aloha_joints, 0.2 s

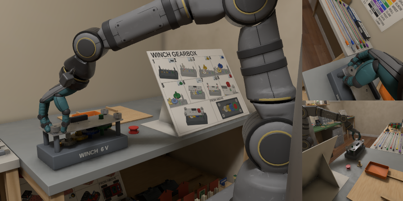R joints -34 6 2 104 -11 35 18, 443 267 99, -1 -1 -100, 91 42 -2, 27, tips 13 19 104, 20 59 105, 6 59 105. Torso joints 386. Base. Camera -160 508 290, 73 -65 -20, -67 -75 -1
[-0.596, 0.103, 0.027, 1.820, -0.199, 0.609, 0.311, 0.33, 0.013, 0.019, 0.104, 0.020, 0.059, 0.105, 0.006, 0.059, 0.105, 0.386, 0.000, 0.000, 0.000]

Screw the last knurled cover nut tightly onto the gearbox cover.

[-0.366, 0.152, 0.120, 1.762, 0.416, 0.683, -0.725, 0.33, 0.012, 0.019, 0.104, 0.020, 0.059, 0.105, 0.006, 0.059, 0.105, 0.387, 0.000, 0.000, 0.000]
